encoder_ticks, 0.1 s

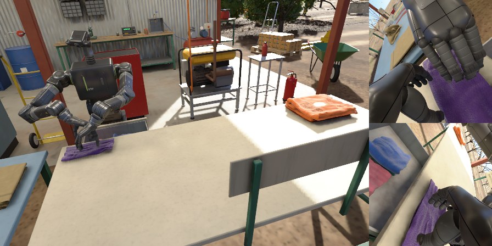R joints 69 35 -56 95 79 -67 -45, 547 -77 857, 31 1 -95, 3 100 2, 68, tips 15 5 124, 21 89 125, 4 89 125, -12 90 122, -28 91 109. L joints 80 -3 -43 37 72 -78 -66, 645 -45 856, 14 -2 -99, 2 100 -2, 68, tips 15 -5 125, 21 -88 125, 4 -88 125, -12 -89 121, -28 -91 109. Torso joints 212. Base. Camera 1767 213 1516, -85 22 -48, 28 96 -6
2830,2442,1407,3133,2949,1280,1541,68,15,5,124,21,89,125,4,89,125,-12,90,122,-28,91,109,2962,2011,1559,2470,2864,1161,1292,68,15,-5,125,21,-88,125,4,-88,125,-12,-89,121,-28,-91,109,212,0,0,2048

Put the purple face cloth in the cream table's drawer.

2827,2415,1396,3097,2937,1295,1527,68,15,5,124,21,89,125,4,89,125,-12,90,122,-28,91,108,2986,1981,1507,2387,2915,1207,1256,68,15,-5,125,21,-88,125,4,-88,125,-12,-89,121,-28,-90,109,212,0,0,2048
